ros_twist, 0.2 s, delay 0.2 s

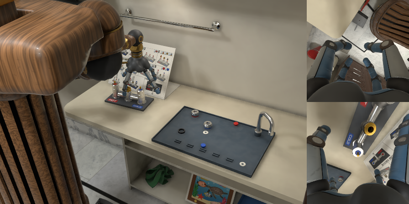R 749 0 126, 0 0 -100, 92 -40 0, 195, tips 0 -110 179, 143 0 161, 0 110 179, -145 0 158. L 436 300 275, 0 0 -100, -26 -96 0, 60, tips 0 40 179, 39 0 179, 0 -40 179, -40 0 179. Base. Camera -692 -786 1067, 75 37 -54, 40 -91 -6

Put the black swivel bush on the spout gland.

right_twist: {linear: {x: -0.078, y: -0.073, z: 0.001}, angular: {x: -0.01, y: 0.00, z: -0.13}}
right_gripper: {position: 0.174}
right_thumb: {thumb_x: 0.000, thumb_y: 0.027, thumb_z: 0.002}
right_index: {index_x: 0.000, index_y: 0.000, index_z: 0.000}
right_middle: {middle_x: 0.000, middle_y: -0.041, middle_z: 0.001}
right_ring: {ring_x: 0.000, ring_y: 0.000, ring_z: 0.000}
left_twist: {linear: {x: 0.000, y: 0.000, z: 0.000}, angular: {x: 0.00, y: 0.00, z: 0.00}}
left_gripper: {position: 0.060}
left_thumb: {thumb_x: 0.000, thumb_y: 0.000, thumb_z: 0.000}
left_index: {index_x: 0.000, index_y: 0.000, index_z: 0.000}
left_middle: {middle_x: 0.000, middle_y: 0.000, middle_z: 0.000}
left_ring: {ring_x: 0.000, ring_y: 0.000, ring_z: 0.000}
cmd_vel: {linear: {x: 0.000, y: 0.000}, angular: {z: 0.00}}
